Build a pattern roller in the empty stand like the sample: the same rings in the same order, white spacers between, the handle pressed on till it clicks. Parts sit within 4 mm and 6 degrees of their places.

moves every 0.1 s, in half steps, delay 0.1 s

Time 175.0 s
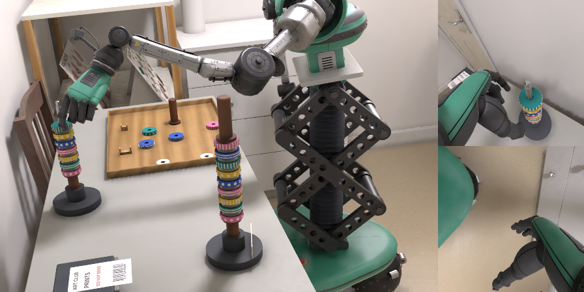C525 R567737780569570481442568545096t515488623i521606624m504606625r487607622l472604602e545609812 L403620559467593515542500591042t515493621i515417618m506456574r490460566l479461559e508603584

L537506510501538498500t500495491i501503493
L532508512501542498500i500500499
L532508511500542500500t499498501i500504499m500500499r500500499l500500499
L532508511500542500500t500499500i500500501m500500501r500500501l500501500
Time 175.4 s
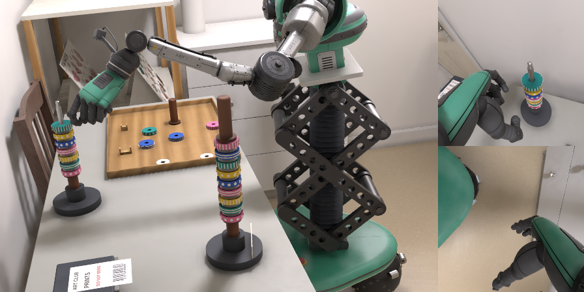C525 R567737780569570481442568545096t515488623i521606624m504606625r487607622l472604602e545609812 L411622561473593523564500577032t515486609i516421609m506456574r490460566l479461559e519605577

L532508511500542500500t500497499i500502500m500500499r500500499l500500499
L532508512500540500500t500497499i500502499m500500497r500500497l500500497
L534508513500540500500t500497499r500500497l501500497
L534508513500542500500i500502499m500500497r500500497l501500497
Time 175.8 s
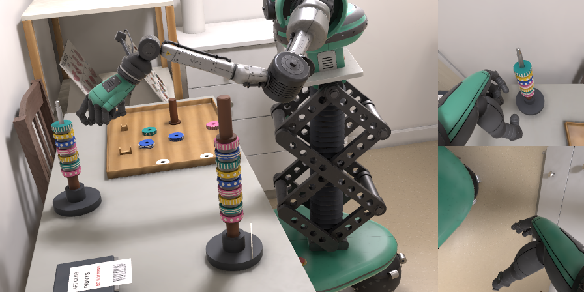C525 R567737780569570481442568545096t515488623i521606624m504606625r487607622l472604602e545609812 L418623563480593529583501556028t515483609i516424609m506456572r490460564l479461557e528605572

L532508511502542501500t501497498i501502498m500500497r500500497l501499498
L532508512503540499500t501502498i500498499m500500504r500500502l500500503
L532508512501540498500r500499504l499500503
L532508512500542500500l500500503
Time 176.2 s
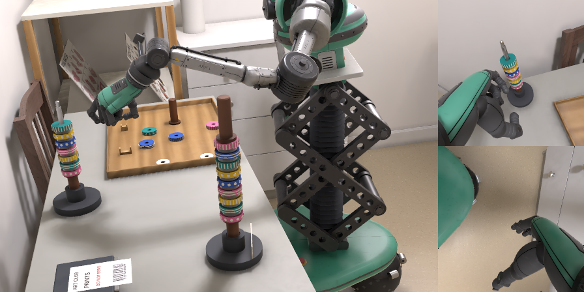C525 R567737780569570481442568545096t515488623i521606624m504606625r487607622l472604602e545609812 L425625566489593535595500530026t516482607i516424607m506456572r490460563l479461557e533605571

L532508512500542500500r500500502l500500502
L532508512500542500500
L534510513500542500500
L534510513500540500500
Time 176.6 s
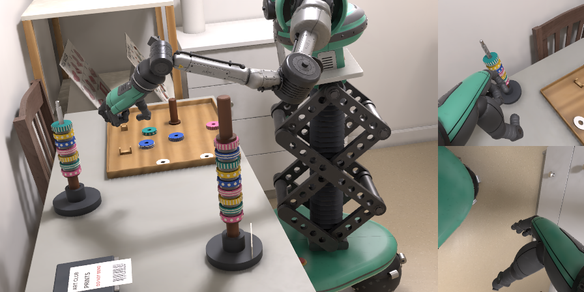C525 R567737780569570481442568545096t515488623i521606624m504606625r487607622l472604602e545609812 L432627569499593536600501501029t516484607i516423608m506456575r490460566l479461559e534605571

L531510514500540500500
L530510516499540497500
L530512516499542497500
L529512516500542500500
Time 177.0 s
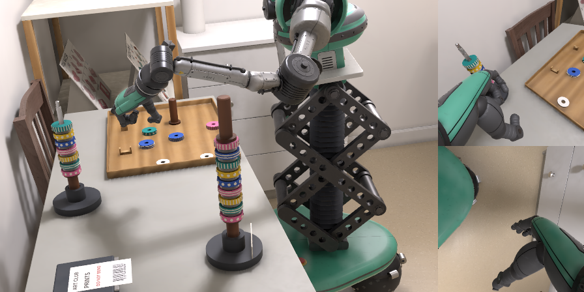C525 R567737780569570481442568545096t515488623i521606624m504606625r487607622l472604602e545609812 L438629572510593535596500473029t516484607i516423608m506456575r490460566l479461560e533606571

L528516518500542500500
L527516519500540500500
L527518521500540500500
L526518523501540498500
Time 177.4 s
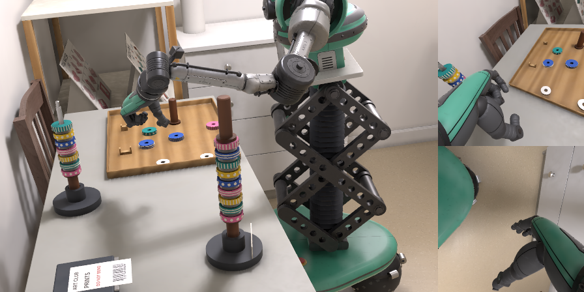C525 R567737780569570481442568545096t515488623i521606624m504606625r487607622l472604602e545609812 L445632575519593530584500446029t516484607i516423608m506456575r490460566l479461560e531606572

L525520525501540498500
L525520525500540500500
L523522526500542500500
L523524526500542500500
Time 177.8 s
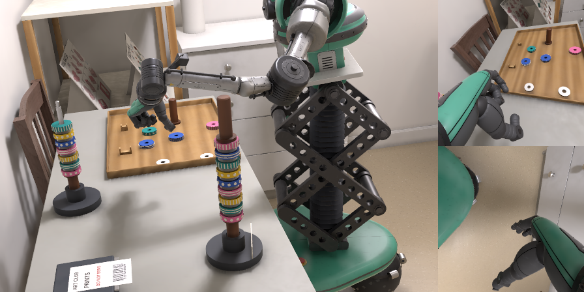C525 R567737780569570481442568545096t515488623i521606624m504606625r487607622l472604602e545609812 L450636580527593524566501425029t516484607i516423608m506456575r490460566l479461560e528607574

L522526528500540500500e488498505
L522528530500540500500e492492499
L520526530498540499500e490490499
L521530532498540499500e489494501
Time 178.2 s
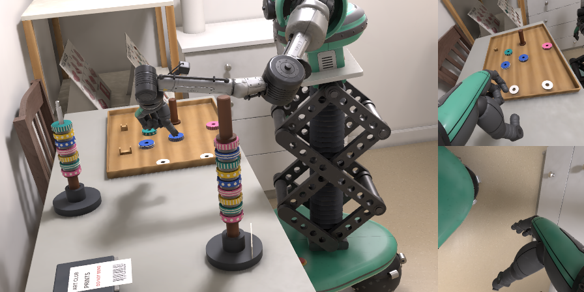C525 R567737780569570481442568545096t515488623i521606624m504606625r487607622l472604602e545608812 L455642585532593515541501409029t516484607i516423608m506456575r490460566l479461560e526607575

L519530533500540500500e489494503
L520530534500542500500e489494503
L520530534501542498500e485498506
L521530532501540498500e488498505
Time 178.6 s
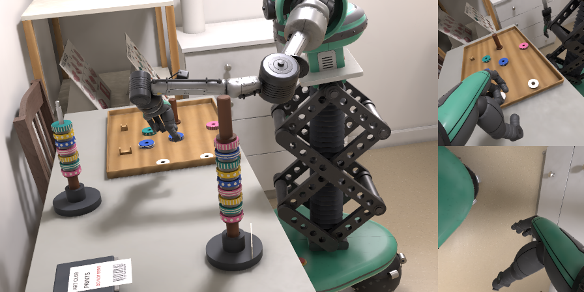C525 R567737780569570481442568545096t515488623i521606624m504606625r487607622l472604602e545609812 L459648592535593505513500401029t516484607i516423608m506456575r490460566l479461560e523606575

L519532533500540500500e488498505
L519530531500540500500e488496505
L520530534502540501500e487498506
L520530534502540501500e487496506
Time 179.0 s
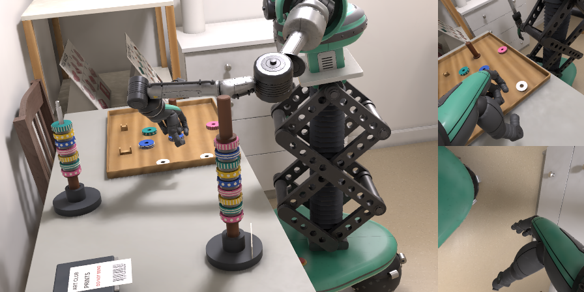C525 R567737780569570481442568545096t515488623i521606624m504606625r487607622l472604602e545609812 L463654598536593494485500401029t516484607i516423608m506456575r490460566l479461560e521606576

L520532534500540500500e489502509
L521530532500540500500e487502508
L520530534500540500500e487502508
L520530534500540500500e485498508
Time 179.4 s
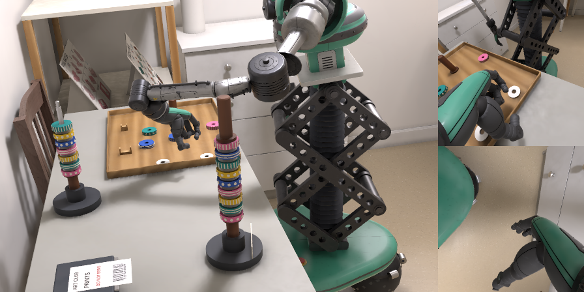C525 R567737780569570481442568545096t515488623i521606624m504606625r487607622l472604602e545609812 L467660604532593485457501410029t516484607i516423608m506456575r490460566l479461560e518606578

L520532534500540500500e484500510
L521530532500540500500e486504512
L521530532500540500500e486502512
L521530532500540500500e486502512
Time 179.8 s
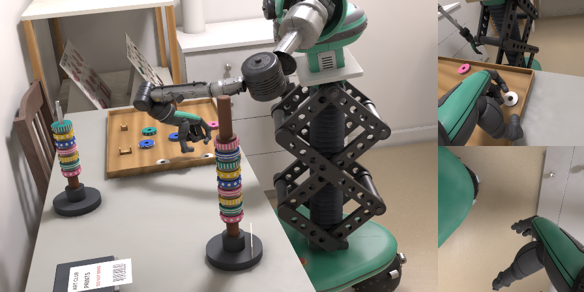C525 R567737780569570481442568545096t515488623i521606624m504606625r487607622l472604602e545609812 L471667611527593476434500425029t516484607i516423608m506456575r490460566l479461560e515606580

L520528530500536500500
L516522522500530500500
L511514516500520500500e492500506
hold
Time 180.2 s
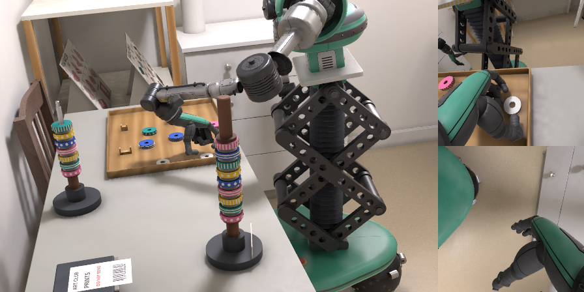C525 R567737780569570481442568545096t515488623i521606624m504606625r487607622l472604602e545609812 L475672616520593471418500443029t516484607i516423608m506456575r490460566l479461560e513607582

hold
hold
L499518496t500495500i500505500
L500534494
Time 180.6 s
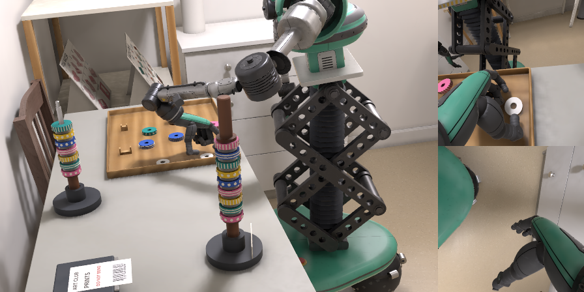C525 R567737780569570481442568545096t515488623i521606624m504606625r487607622l472604602e545609812 L475673616520593470417500445029t516484607i516423608m506456575r490460566l479461560e512606582

L501534496i501505500
L500520500t501497500i501505500
L499510502i501505500
L502508501i500505500
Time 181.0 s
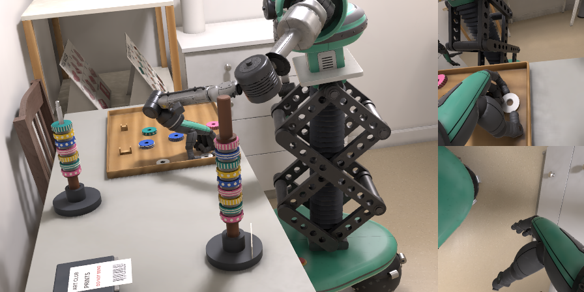C525 R567737780568570481442568545096t515488623i521606624m504606625r487607622l472604602e545609812 L475678616520593470417500445021t518479606i517429607m506456575r490460566l479461560e512608583

Li500502500
Lt498499500m500500499
Lt498497499i500503499m500500497r500500497l500500497
Ll501500497
Lt499496499i501505499m500500497r500500497
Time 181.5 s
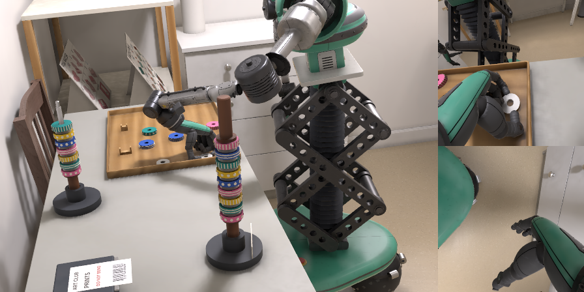C525 R567737780569570481442568545096t515488623i521606624m504606625r487607622l472604602e545609812 L475678616519593470417500445020t518478606i517431607m506456573r490460565l479461558e512608583

Lm500500497r500500497l501499497
Lm500500497r500500497
hold
Lm500500497r500500497l500500498
L503508499
